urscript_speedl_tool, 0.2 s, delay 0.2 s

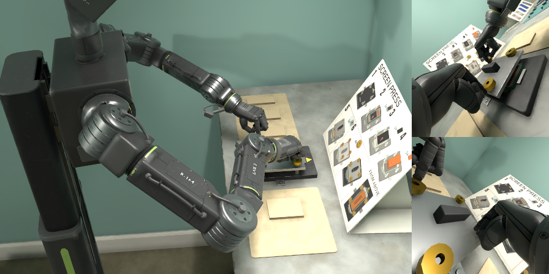R 185 934 1157, 34 91 25, 72 -42 55, 0, tips 18 37 67, 15 39 104, 5 36 63, -9 34 56, -19 32 50. L 100 936 1268, 35 91 -23, -76 42 49, 0, tips 18 -37 68, 15 -37 103, 5 -36 62, -9 -33 56, -19 -32 50. Base. Camera 992, -4 59 81, 100 7 0

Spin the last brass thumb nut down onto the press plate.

speedl(in_tool([-0.054, -0.099, -0.048, 0.00, 0.00, 0.00]), a=5) # right
rq_move(255) # right
set_thumb([0.000, 0.000, 0.000]) # right
set_index([0.000, 0.000, 0.000]) # right
set_middle([0.000, 0.000, 0.000]) # right
set_ring([0.000, 0.000, 0.000]) # right
set_little([0.000, 0.000, 0.000]) # right
speedl(in_tool([0.051, 0.100, -0.044, 0.00, 0.00, 0.00]), a=5) # left
rq_move(255) # left
set_thumb([0.000, 0.000, 0.000]) # left
set_index([-0.001, -0.006, 0.002]) # left
set_middle([0.000, 0.000, 0.000]) # left
set_ring([0.000, 0.000, 0.000]) # left
set_little([0.000, 0.000, 0.000]) # left
set_base([0.001, -0.001, 0.00])
